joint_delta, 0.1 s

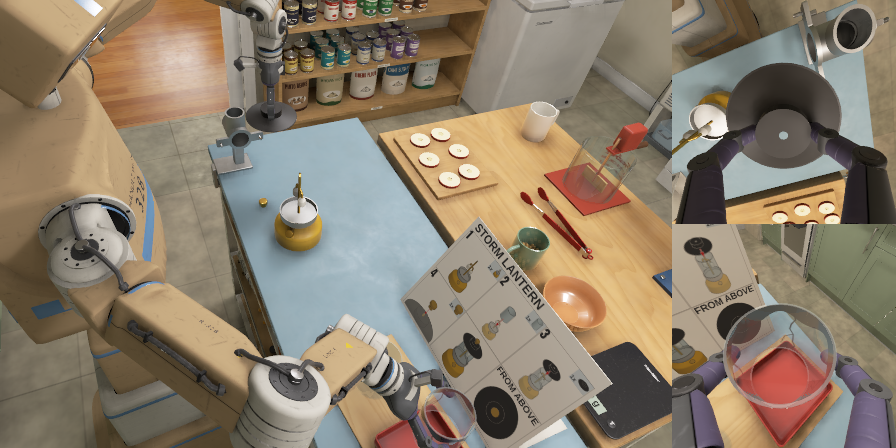R joints 93 65 -125 102 -39 -52 -115, 474 -552 194, 59 -49 -64, -64 -77 0, 84, tips 0 -54 146, 0 47 146. L joints 114 25 -126 74 -71 27 26, 476 306 280, 0 0 -100, 35 94 0, 48, tips 0 32 146, 0 -32 146. Torso joints 694. Base. Camera 100 -731 1059, 34 58 -74, 90 -43 8

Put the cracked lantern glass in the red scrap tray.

R418484518441587498459486t500520500i500470496 L501500500500499501499485t500475492i500536487 B500500500
